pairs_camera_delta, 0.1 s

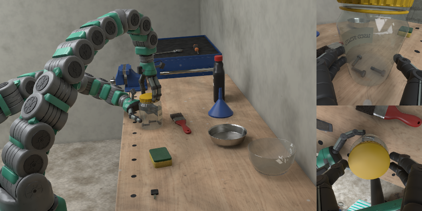R -37 -46 1705, 7 94 34, 54 25 -80, 84, tips 0 -53 145, 12 48 147, -12 48 147. L -40 47 1749, 70 40 -59, -70 29 -65, 96, tips 0 59 145, 12 -55 147, -12 -55 147. Camera 1570, -7 -94 -35

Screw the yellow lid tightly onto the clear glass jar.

R: position x=+0 y=-6 z=-2 rotation rx=+0.0 ry=+0.1 rz=+0.0 grip=+27 thumb thumb_x=+0 thumb_y=-13 thumb_z=+0 index index_x=+0 index_y=+16 index_z=+0 middle middle_x=+0 middle_y=+19 middle_z=-1 | L: position x=-1 y=+1 z=+1 rotation rx=+0.0 ry=-0.2 rz=+0.0 grip=+23 thumb thumb_x=+0 thumb_y=+12 thumb_z=+0 index index_x=+0 index_y=-13 index_z=+0 middle middle_x=+0 middle_y=-14 middle_z=+0
